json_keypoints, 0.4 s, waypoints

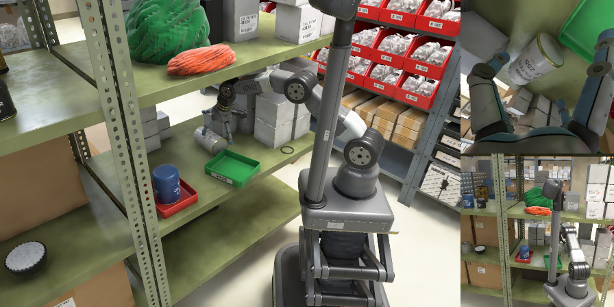R 308 505 129, 26 28 -92, -71 70 1, 108, tips 0 -61 123, 96 0 108, 0 61 123, -92 0 112. Camera -916 351 861, 82 6 -57, 8 -100 0
{"arm": {"points": [276.1, 472.1, 240.0, 353.5, 460.6, 128.7, 262.1, 550.3, 129.6], "thumb": [0.0, -60.6, 123.1], "index": [96.0, 0.0, 108.4], "middle": [0.0, 61.0, 123.3], "ring": [-92.1, 0.0, 112.1]}}

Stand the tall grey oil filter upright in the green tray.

{"arm": {"points": [285.0, 476.0, 234.1, 356.8, 472.6, 122.3, 270.6, 547.5, 123.0], "thumb": [0.0, -52.6, 124.1], "index": [94.0, 0.0, 110.4], "middle": [0.0, 49.0, 124.3], "ring": [-95.1, 0.0, 110.1]}}
